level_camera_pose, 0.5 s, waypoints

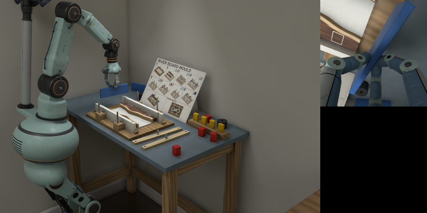R -273 786 2267, 3 100 -4, -55 5 83, 6, tips 0 -14 146, 6 8 143, -4 8 143. Base. Camera 931, 0 37 93, 100 0 0
R432697817503600496445505583006t500500500i500500500m500500500 B500500500

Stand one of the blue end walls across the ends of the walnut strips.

R430699806503600494437507577023t500528482i475482477m524481477
